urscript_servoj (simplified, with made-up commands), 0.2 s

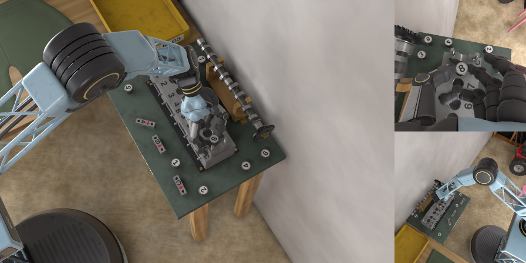R joints 2 58 15 93 115 -56 52, 775 -57 943, 4 -59 -81, -100 -9 2, 24, tips 0 -22 175, 30 60 178, 0 26 180, -30 -25 119. Torso joints 670. Base. Camera 457 -496 2252, 20 34 -92, 85 -53 -1
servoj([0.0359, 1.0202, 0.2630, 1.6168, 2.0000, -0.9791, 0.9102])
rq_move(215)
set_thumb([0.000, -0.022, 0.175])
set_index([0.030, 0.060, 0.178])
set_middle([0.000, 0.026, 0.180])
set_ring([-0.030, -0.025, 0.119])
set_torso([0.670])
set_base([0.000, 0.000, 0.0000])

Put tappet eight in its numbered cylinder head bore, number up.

servoj([0.0319, 1.0309, 0.2632, 1.6067, 2.0016, -0.9850, 0.9078])
rq_move(240)
set_thumb([0.000, -0.011, 0.171])
set_index([0.030, 0.061, 0.178])
set_middle([0.000, 0.008, 0.174])
set_base([0.000, 0.000, -0.0003])
